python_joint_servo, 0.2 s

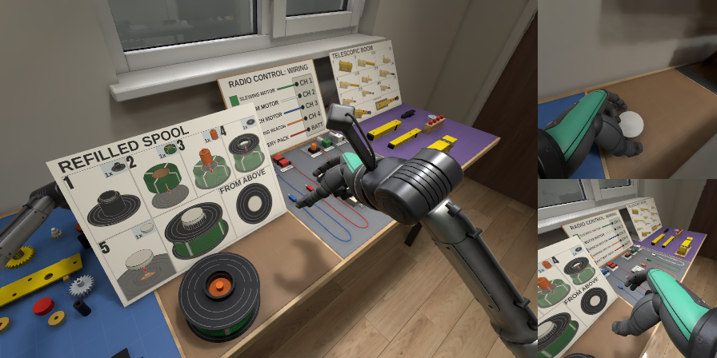R joints 29 31 -22 135 17 -90 87, 504 -115 210, 35 53 -77, 83 -55 0, 72, tips 15 3 124, 24 90 125, 7 90 125, -10 40 66, -21 39 60. L joints 52 33 -30 51 67 -37 23, 719 308 19, 25 -59 -77, -92 -39 0, 48, tips 15 -3 124, 15 -90 126, 6 -44 74, -10 -40 66, -22 -39 59. Torso joints 221. Base. Camera 157 -7 519, 77 -6 -63, -7 -100 1
right.servo_j([0.513, 0.540, -0.389, 2.358, 0.289, -1.579, 1.514])
right.gripper.move(0.072)
right.move_thumb(0.015, 0.003, 0.124)
right.move_index(0.024, 0.090, 0.125)
right.move_middle(0.007, 0.090, 0.125)
right.move_ring(-0.010, 0.040, 0.066)
right.move_little(-0.021, 0.039, 0.060)
left.servo_j([0.902, 0.577, -0.525, 0.897, 1.172, -0.649, 0.407])
left.gripper.move(0.048)
left.move_thumb(0.015, -0.003, 0.124)
left.move_index(0.015, -0.090, 0.126)
left.move_middle(0.006, -0.044, 0.074)
left.move_ring(-0.010, -0.040, 0.066)
left.move_little(-0.022, -0.039, 0.059)
torso.move(0.221)
base.move(0.000, 0.000, 0.000)

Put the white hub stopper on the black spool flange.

right.move_index(0.023, 0.090, 0.125)
right.move_little(-0.021, 0.039, 0.059)
left.servo_j([0.901, 0.576, -0.525, 0.894, 1.172, -0.648, 0.406])
left.gripper.move(0.047)
left.move_thumb(0.015, -0.006, 0.124)
left.move_index(0.015, -0.087, 0.126)
left.move_ring(-0.010, -0.041, 0.066)
left.move_little(-0.021, -0.039, 0.059)
